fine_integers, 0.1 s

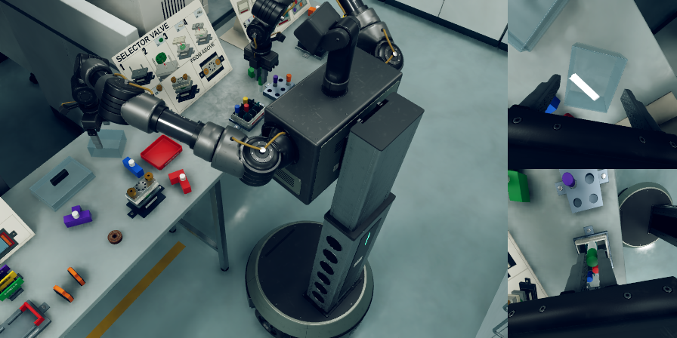R 419 -110 147, 0 0 -100, -99 -13 1, 16. L 657 402 80, 0 0 -100, 67 -74 0, 94. Base. Camera -418 762 1251, 42 -42 -80, -71 -71 0
41871,-10970,14696,23585,-20652,-5,1633,65741,40234,7952,29275,11334,15,9373,0,0,0

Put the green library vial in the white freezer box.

42195,-8523,13141,23651,-20698,-28,30,65695,40152,8008,29279,11336,24,9373,-3,0,-6
